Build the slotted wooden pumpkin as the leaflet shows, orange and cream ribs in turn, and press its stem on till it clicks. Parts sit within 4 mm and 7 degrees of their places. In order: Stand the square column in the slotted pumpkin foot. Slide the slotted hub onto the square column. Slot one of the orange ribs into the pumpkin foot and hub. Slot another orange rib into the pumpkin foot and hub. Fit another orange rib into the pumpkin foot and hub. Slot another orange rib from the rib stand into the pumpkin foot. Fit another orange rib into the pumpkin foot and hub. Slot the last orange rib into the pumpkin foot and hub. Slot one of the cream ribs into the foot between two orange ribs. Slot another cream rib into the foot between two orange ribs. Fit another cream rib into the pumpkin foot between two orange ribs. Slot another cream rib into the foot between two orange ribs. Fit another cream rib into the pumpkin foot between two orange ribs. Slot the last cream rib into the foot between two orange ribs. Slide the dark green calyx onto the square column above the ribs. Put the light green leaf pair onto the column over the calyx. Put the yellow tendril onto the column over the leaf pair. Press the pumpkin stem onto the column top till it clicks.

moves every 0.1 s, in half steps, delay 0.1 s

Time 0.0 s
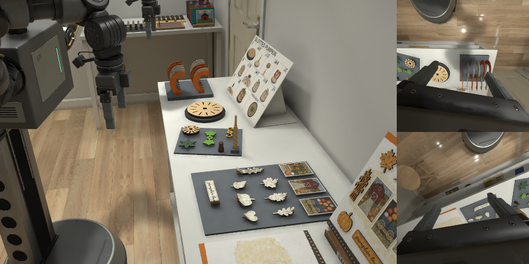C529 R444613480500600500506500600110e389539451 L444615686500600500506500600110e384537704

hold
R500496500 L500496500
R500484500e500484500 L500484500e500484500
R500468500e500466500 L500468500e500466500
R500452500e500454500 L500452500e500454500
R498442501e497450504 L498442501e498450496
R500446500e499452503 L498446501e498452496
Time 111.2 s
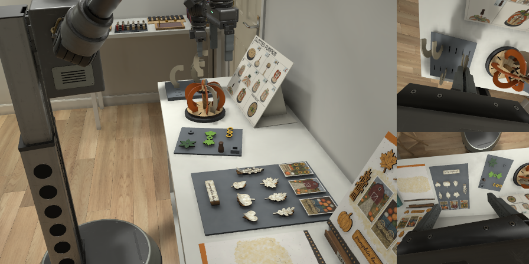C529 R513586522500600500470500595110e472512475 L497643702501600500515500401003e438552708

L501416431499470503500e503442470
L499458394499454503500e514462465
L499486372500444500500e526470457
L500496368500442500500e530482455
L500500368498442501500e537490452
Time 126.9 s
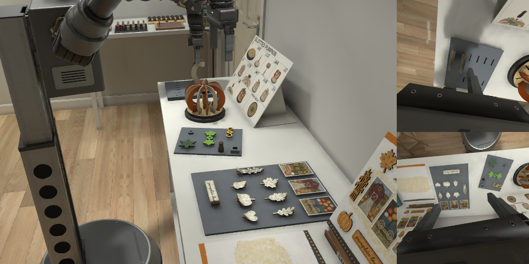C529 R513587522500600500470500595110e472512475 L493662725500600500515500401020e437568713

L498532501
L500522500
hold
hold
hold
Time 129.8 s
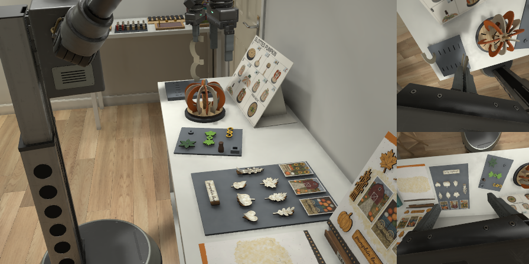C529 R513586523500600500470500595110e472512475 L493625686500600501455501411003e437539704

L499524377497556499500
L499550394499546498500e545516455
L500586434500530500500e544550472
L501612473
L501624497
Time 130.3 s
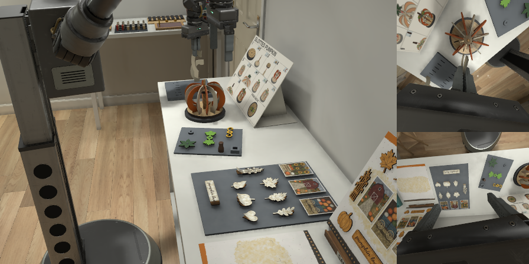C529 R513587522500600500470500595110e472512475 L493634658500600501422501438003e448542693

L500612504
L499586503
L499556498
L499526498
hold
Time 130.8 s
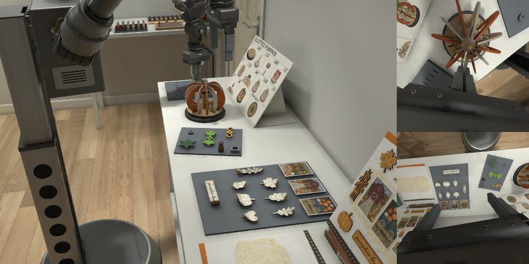C529 R513586523500600500470500595110e472512475 L493659658500600500421500439003e453559693

hold
hold
hold
L500500500
L500504500
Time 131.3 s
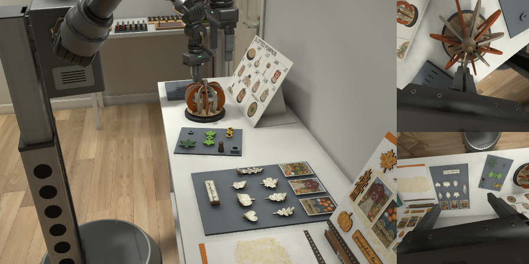C529 R513587522500600500470500595110e472512475 L493660658500600500421500439003e453560693

L500508500500502500500
L500512500
L500512500
L500512500
L500510500
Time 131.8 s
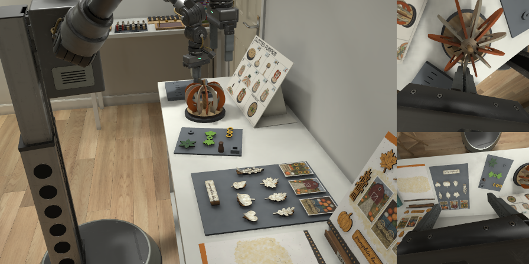C529 R513587522500600500470500595110e472512475 L493662658500600500421500439003e454562693

L500510500
L500512500
L500512500
L500510500
hold
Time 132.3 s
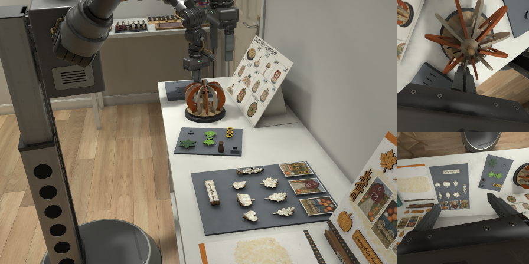C529 R513587522500600500470500595110e472512475 L493665658500600500421500439003e454564693

hold
L500500500
hold
hold
L500500500500500500514
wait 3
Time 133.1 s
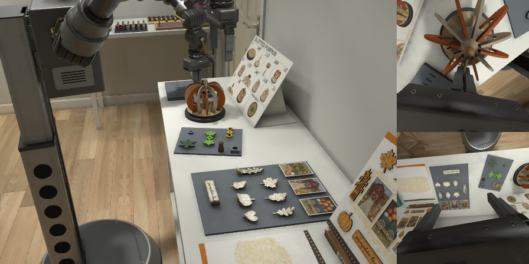C529 R513587522500600500470500595110e472512475 L493666658500600500421500439010e454564693

hold
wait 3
L498476501
L498450505500498500500
L500422524500490500500
L498414552500478500500
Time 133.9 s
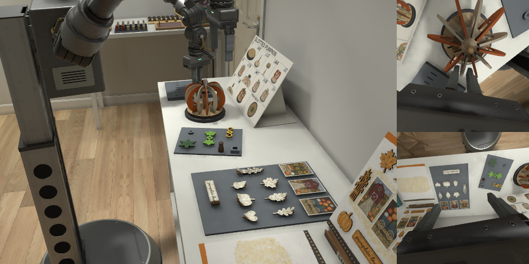C529 R513587522500600500470500595110e472512475 L493661658500600500421500439017e453561693

L499436591500462500500e452458549
L497472621498452501500e449486557
L499496638500444500500e448506560
L498502642500442500500e452512553
L499502638500444500500e459514544
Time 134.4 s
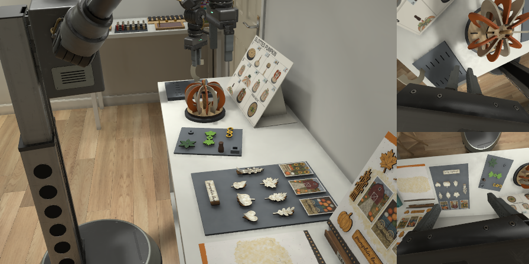C529 R513587522500600500470500595110e472512475 L493649681500600500445500416017e442554705

L497500639500444500503e467510533
L496500637502444499500e475518527
L498502636502444499500e486520518
L498516627500448500500
L499528615500454500500
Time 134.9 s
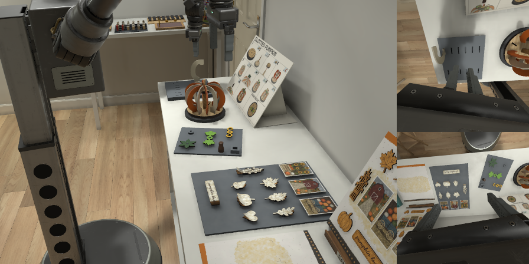C529 R513586522500600500470500595110e472512475 L492649716500600500491500400020e434558714

L500542575503470501500
L501544535503486501500
L501532506502496499500
hold
hold
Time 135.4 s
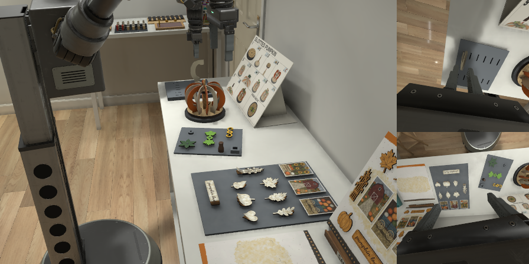C529 R513587523500600500470500595110e472512475 L492658733500600500515500401020e437567713

hold
hold
L503514501
L503526501e505528497
L500534500
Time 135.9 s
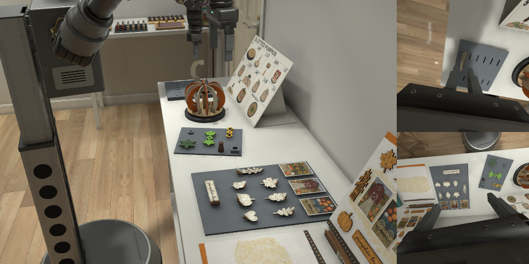C529 R513586522500600500470500595110e472512475 L492659733500600500515500401020e437567713

L500534500
L500532500
L500528500
L500516500
hold
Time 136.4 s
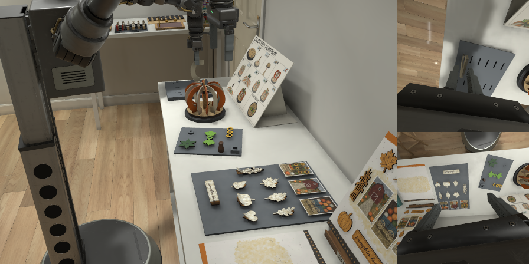C529 R513586523500600500470500595110e472512475 L492667733500600500515500401020e438574713

hold
L500500500500500500480
hold
hold
hold
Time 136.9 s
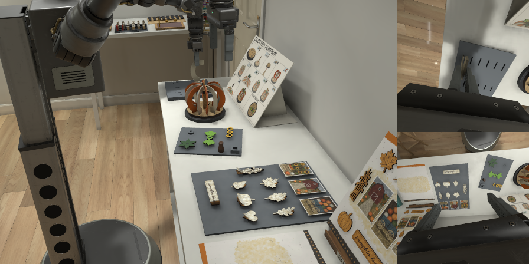C529 R513586522500600500470500595110e472512475 L492668733500600500515500401004e438575712

hold
hold
L500482500
L500462500
L500432500
L499408498
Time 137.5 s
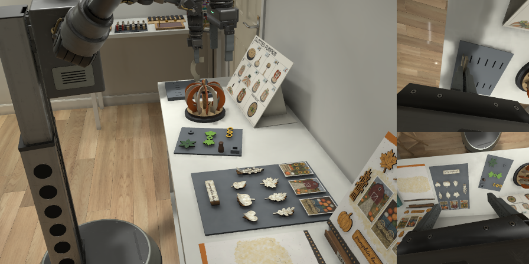C529 R513587523500600500470500595110e472512475 L492663733500600500515500401003e438573713

L499384498
L498374496
L501372488501508502500
L504380471501524502500e500416476
L512416437501552502500e499424474
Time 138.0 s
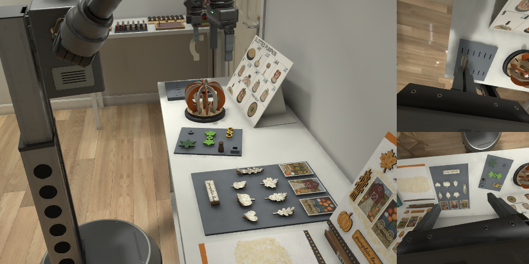C529 R513586523500600500470500595110e472512476 L492634731500600500511500401003e435556713

L518456403500578500500e502444477
L522486383498594501500e510462473
L523496381498598501500
L523500379498600501500
L523500381500600500500
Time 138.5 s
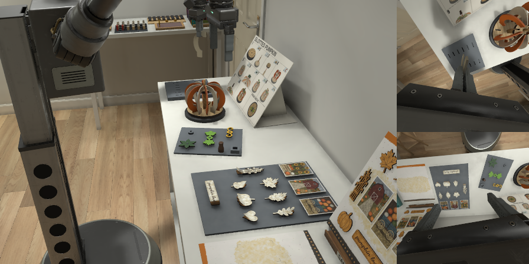C529 R513587522500600500470500595110e472512475 L497625706500600501443500418003e436542706

L522500382500598500500e533486458
L521500380498598501500e536486450
L523500379498598501500
L523504381498598501500
L522522388500592500500
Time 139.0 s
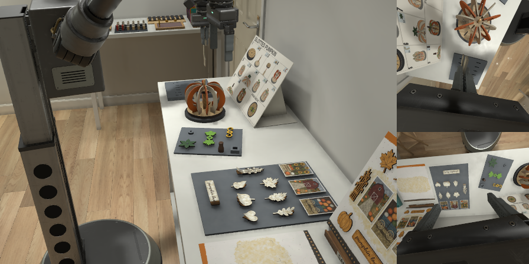C529 R513587522500600500470500595110e472512475 L503625676500600501400500491003e445537693

L518550403499580498500
L511588439497552499500
L505614478498522501500
L500624500
L499612503
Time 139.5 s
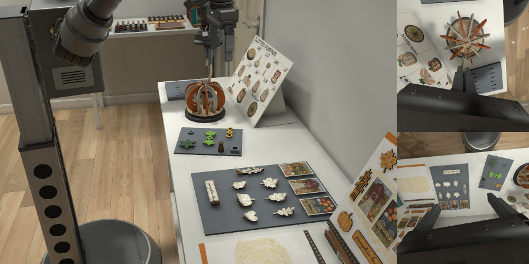C529 R513587522500600500470500595110e472512475 L506644659499600500408499539003e455544683

L498584501
L499554498
L499526498
hold
hold
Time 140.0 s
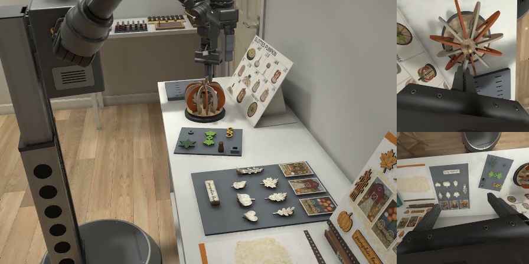C529 R513587522500600500470500595110e472512475 L506660659500600500408500538003e459557683

hold
hold
L500500500
hold
L500504500
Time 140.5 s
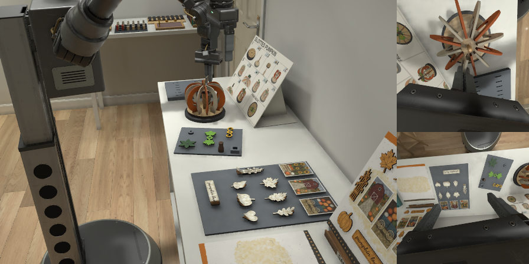C529 R513587522500600500470500595110e472512475 L506660659500600500408500538003e459557683

L500508500
L500512500
L500512500
L500512500
L500512500
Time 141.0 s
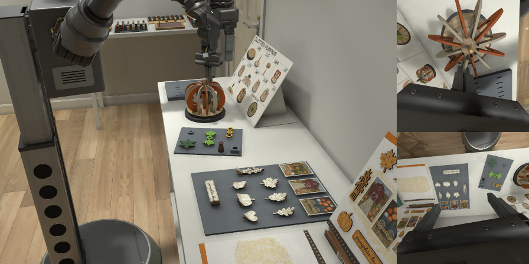C529 R513587522500600500470500595110e472512475 L506662659500600500408500538003e459559682

L500510500
L498510501
L498512501
L500512500
hold
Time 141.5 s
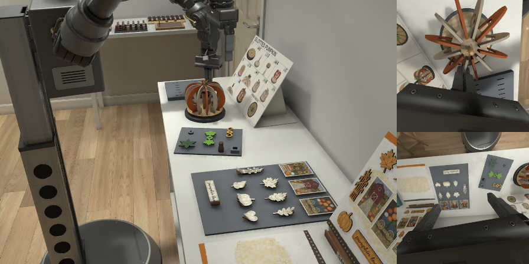C529 R513587522500600500470500595110e472512475 L506665659500600500408500538003e460561682

hold
hold
L498500501499498498514
hold
L500500500500500500500
hold
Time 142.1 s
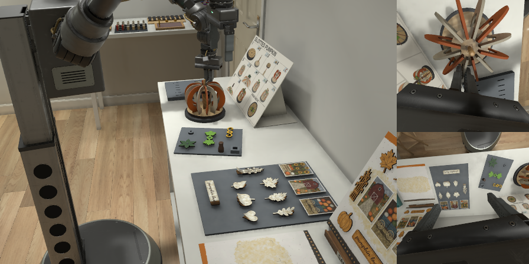C529 R513587522500600500470500595110e472512475 L506666659501600500407501537015e460561683

hold
hold
hold
hold
L500482500
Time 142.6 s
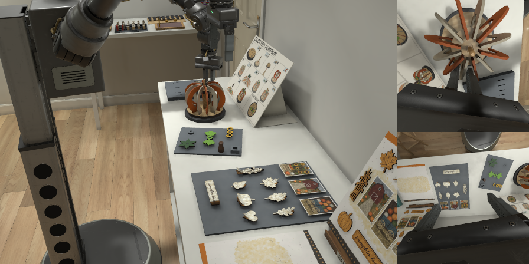C529 R513587522500600500470500595110e472512475 L506666659500600500407500538017e460561682

L500460500
L500430500
L497418499
L500424500
L500446500
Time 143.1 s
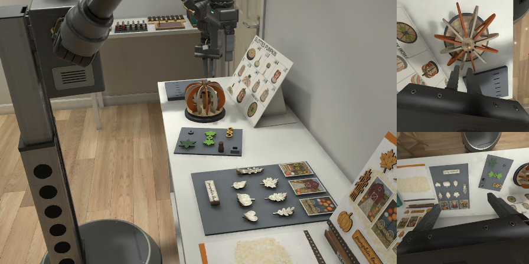C529 R513587522500600500470500595110e472512475 L506652659500600500407500538017e458553683

L500472500
hold
hold
hold
hold
B499500496
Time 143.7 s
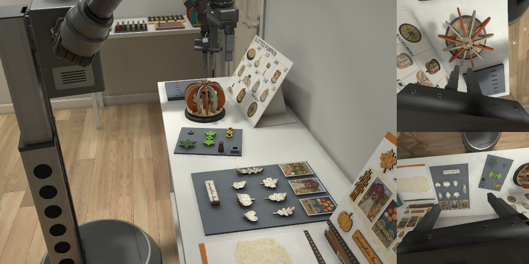C529 R513587522500600500470500595110e472512475 L506647659500600500407500538017e456548683

B498500485
B496500469
R497500495 L500498496 B493500453
B491500440
B490501430
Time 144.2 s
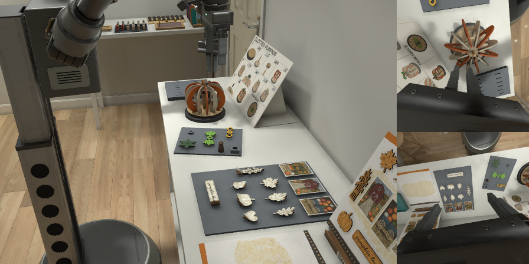C529 R508587513500600500477500597110e463512468 L511647649500600500410500544017e463548677

R496498495 L498498496 B489501425
B489501426
B489501430
B491501438
B492500449
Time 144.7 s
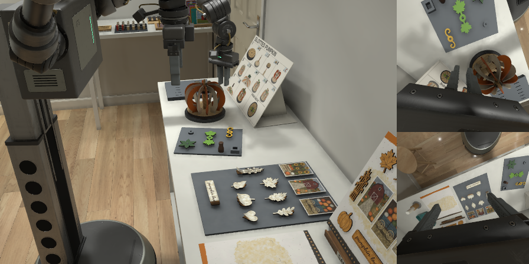C529 R482587480500600500503500600110e427512449 L520647611500600500425500566017e481548650

R502500504 B494500462
L502500504 B497500479
R504500505
R505500506 L503502507
hold
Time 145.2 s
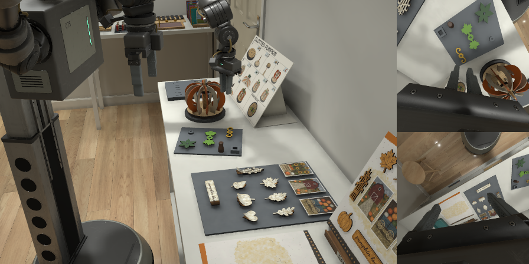C529 R467587468500600500515500599110e410512444 L521647594500600500433500574017e487548637

hold
hold
L496498497
hold
hold
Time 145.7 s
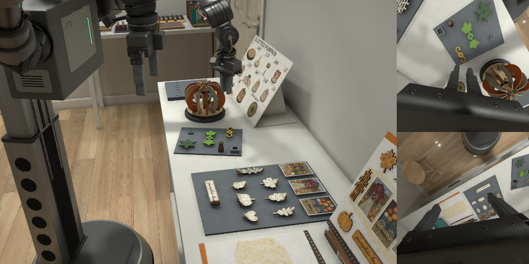C529 R468587468500600500514500599110e411512444 L521647595500600500433500574017e486548638

hold
hold
L485510492500492500505
L467524482500482500517
L443546472500468500500
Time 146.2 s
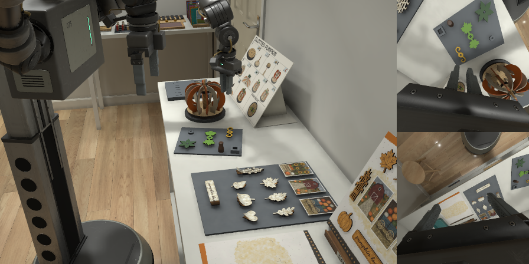C529 R468587469500600500514500599110e411512444 L521648594500600500431500573017e487549638

L427558462500458500529
L412568455500452500500
L409572452500450500514
L408572450500450500500
L409574452500450500509
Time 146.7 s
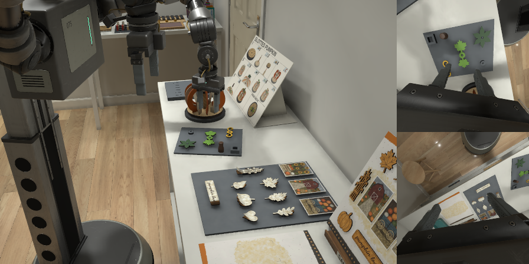C529 R468587469500600500514500599110e411512444 L502662585500600500410500545060e489560635

L420576458500454500500
L434580467498462501500
L460568481498478501500
L483552492500490500500
L497528499
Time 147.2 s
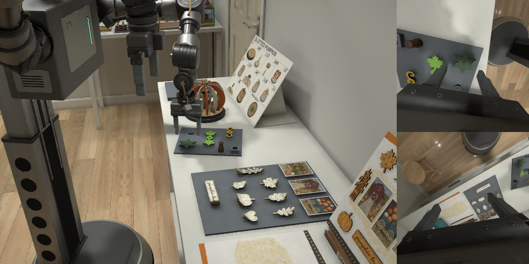C529 R468587468500600500514500599110e411512444 L484681575500600500401500511069e490578626

hold
hold
hold
hold
L501512502500502500500
L501524502
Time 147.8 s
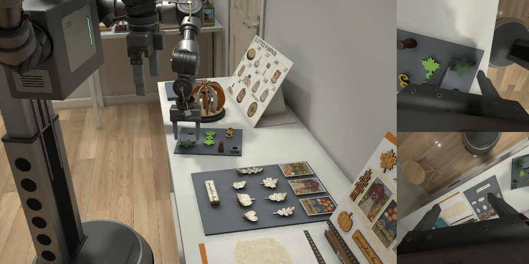C529 R468587468500600500514500599110e411512444 L484685575500600500401500510069e490581625

L501532502
L500528500
L500516500
hold
hold
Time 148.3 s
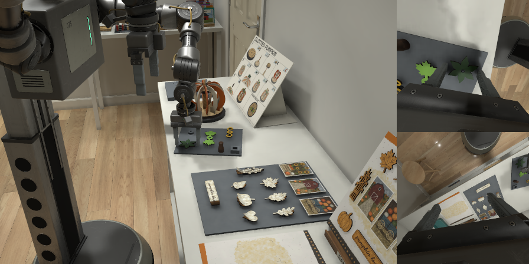C529 R468587468500600500514500599110e411512444 L484691575500600500401500511069e489585624

L500500500500500500460
L500500500500500500460
L500500500500500500460
L500500500500500500460
L500500500500500500490
L500500500500500500490
L498500501498500501490
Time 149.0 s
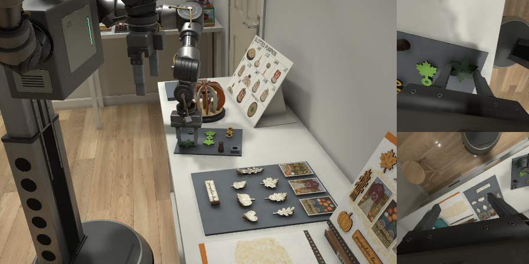C529 R468587468500600500514500599110e411512444 L484691575500600500401500511051e489585624

hold
L500500500500500500500
hold
hold
hold
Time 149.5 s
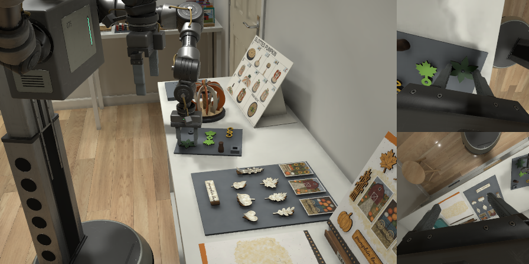C529 R468587468500600500514500599110e411512444 L484691575500600500401500511051e489585624

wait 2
L500484500e502478499
L501464502e504466503
L501432502
L502410510
L521404534500496500500
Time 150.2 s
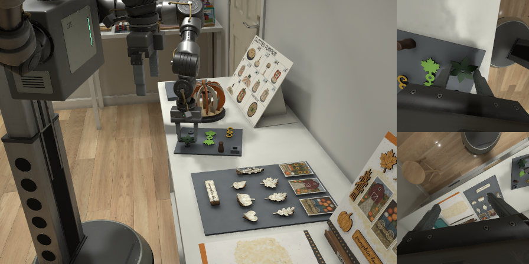C529 R468587468500600500514500599110e411513444 L484684575500600500401500511051e490579625

L536414567500494500500
L547426591501490502500
L549434603501490502500
L545436609500488500500e480446609
L539438610500490500500e473448608
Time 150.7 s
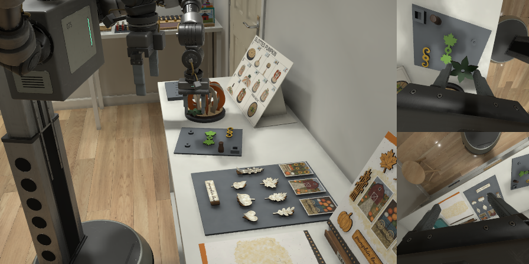C529 R468587469500600500514500599110e411513444 L493663592500600500400500505051e489563644

L531444613500490500500e466456607
L529452617500488500500e460464603
L522466622502488499500e456480605
L516482627503488501500e454492599
L506494625501488502500e450502596
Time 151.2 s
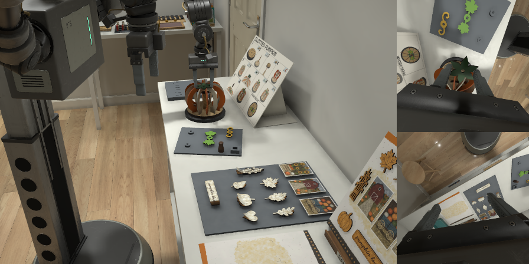C529 R468587468500600500514500599110e411512444 L501650621500600499400500495051e480553672

L501498619500488500500e447502589
L497506588
L497512555502496499500
L499510525
L501504506
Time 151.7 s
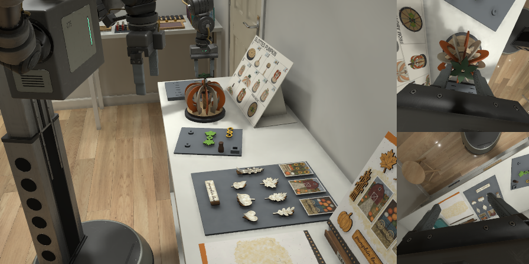C529 R468586469500600500514500599110e411512444 L501650646500600499401500488051e469554691

hold
hold
hold
L498502501500498500500
L499508498
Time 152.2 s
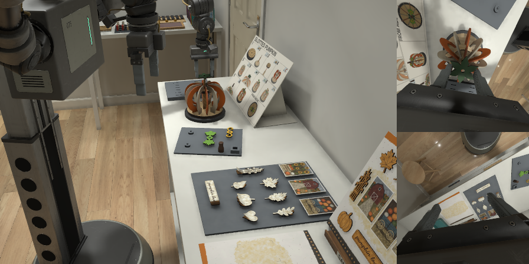C529 R468587469500600500514500599110e411512444 L501651647500600500401500487051e469554691

L499510498
L499510498
L500510500
L500512500
L500512500
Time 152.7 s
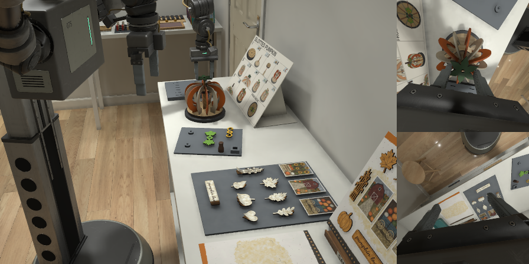C529 R468587468500600500514500599110e411512444 L501653647500600500401500486051e470556691

L500510500
L500510500
L500510500
L498510501
L500510500
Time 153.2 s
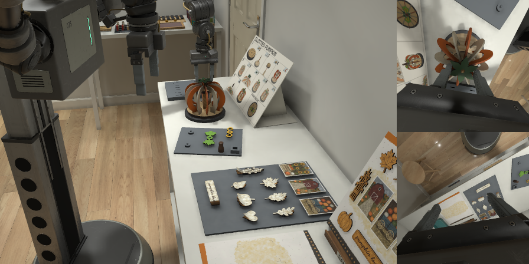C529 R468587468500600500514500599110e411512444 L501656647500600500401500486051e470557691

L500512500e502520504
L500512500e501524506
hold
L500504500
hold
